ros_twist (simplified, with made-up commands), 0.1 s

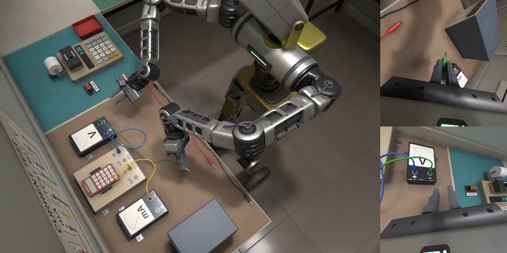R 542 -324 127, 70 -31 -64, 6 -87 48, 21. L 486 82 144, 18 59 -79, 75 44 50, 10. Base. Camera 703 400 1182, -28 -37 -89, -81 59 1

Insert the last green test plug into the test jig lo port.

right_twist: {linear: {x: -0.058, y: -0.039, z: 0.003}, angular: {x: -0.59, y: 0.36, z: 0.15}}
right_gripper: {position: 0.021}
left_twist: {linear: {x: 0.039, y: -0.094, z: 0.009}, angular: {x: -0.25, y: -0.65, z: 0.07}}
left_gripper: {position: 0.000}
cmd_vel: {linear: {x: 0.000, y: 0.000}, angular: {z: 0.00}}
